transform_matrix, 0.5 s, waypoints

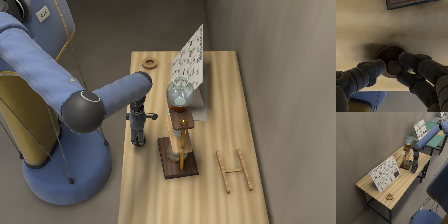R 564 -191 41, -1 0 -100, 17 -99 0, 17, tips 0 -20 177, 15 20 178, -15 18 178. Base. Camera 924 -1182 1421, -15 64 -75, 97 23 1
matrix: 0.986 0.167 -0.007 0.564 0.167 -0.986 0.000 -0.191 -0.007 -0.001 -1.000 0.041; gripper: 0.017; thumb: 0.000 -0.020 0.177; index: 0.015 0.020 0.178; middle: -0.015 0.018 0.178
base: 0.000 0.000 0.000

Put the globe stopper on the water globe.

matrix: 0.986 0.167 -0.007 0.565 0.167 -0.986 0.001 -0.191 -0.006 -0.002 -1.000 0.041; gripper: 0.000; thumb: 0.000 -0.014 0.175; index: 0.015 0.013 0.178; middle: -0.015 0.011 0.177
